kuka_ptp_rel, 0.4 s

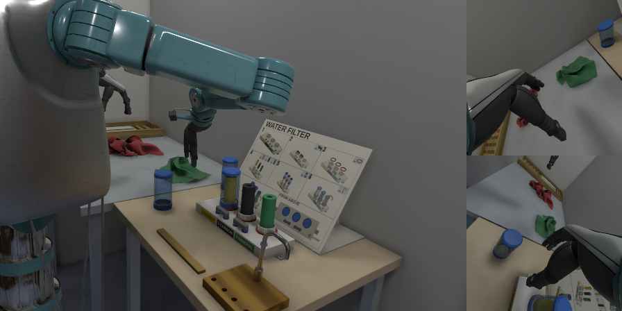R joints 75 51 -92 116 56 -46 25, 435 -128 169, 0 -1 -100, 66 75 -1, 76, tips 15 1 125, 21 92 126, 4 92 126. L joints 74 61 -77 126 46 -76 68, 459 237 246, 0 0 -100, -100 0 0, 96, tips 15 12 123, 21 -106 124, 4 -106 125. Torso joints 391. Base. Camera -364 -775 480, 81 51 -28, 55 -83 7

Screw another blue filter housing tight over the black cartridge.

R: PTP_REL {A1 1.65, A2 -10.89, A3 -3.88, A4 -9.51, A5 25.94, A6 3.23, A7 -42.24}
